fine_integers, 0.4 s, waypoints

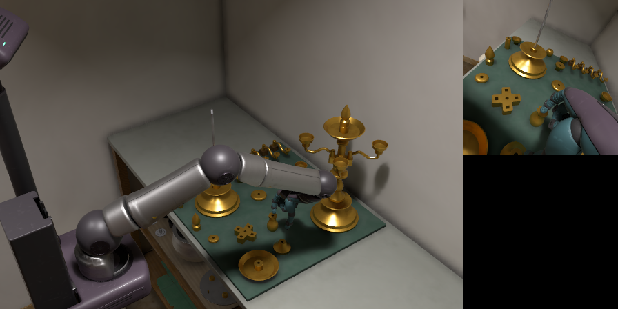R 610 -33 115, -25 4 -97, 13 99 1, 43, tips 15 7 124, 15 87 125, 6 43 74, -10 40 66, -22 39 60. Base. Camera -157 -1001 1258, 42 69 -59, 84 -54 -3
60971,-3337,11456,-1857,-28826,-356,4320,1467,684,12416,1499,8701,12531,608,4306,7378,-974,3999,6618,-2174,3871,5963,0,0,0

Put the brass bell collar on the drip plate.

60739,-6523,6914,-164,-28942,-25,4377,1465,713,12416,1517,8724,12482,606,4307,7389,-979,3999,6591,-2156,3968,5846,-35,3,-1
